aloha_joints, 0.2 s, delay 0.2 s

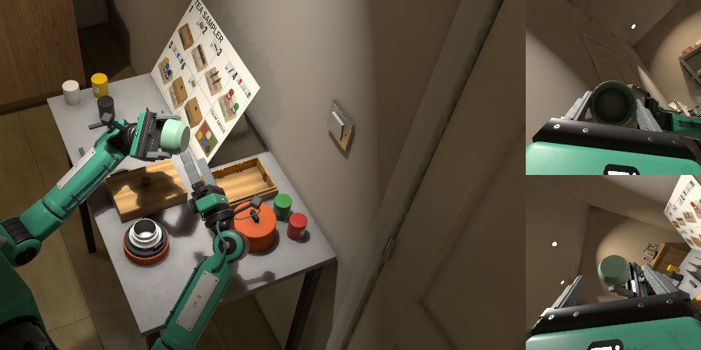R joints 25 2 -12 101 -77 54 -3, 616 -2 289, 24 89 39, 57 20 -80, 110. L joints 25 0 -2 95 -57 65 -111, 611 77 308, 10 -78 62, -70 -50 -51, 78. Torso joints 628. Camera 2 -720 1418, 48 41 -78, 72 -69 9
[0.433, 0.007, -0.035, 1.663, -1.001, 1.133, -1.938, 0.71, 0.439, 0.041, -0.202, 1.760, -1.339, 0.934, -0.048, 1.00, 0.628]

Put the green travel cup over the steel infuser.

[0.433, 0.007, -0.034, 1.663, -1.001, 1.133, -1.939, 0.62, 0.466, 0.013, -0.248, 1.755, -1.381, 0.894, -0.024, 1.00, 0.628]
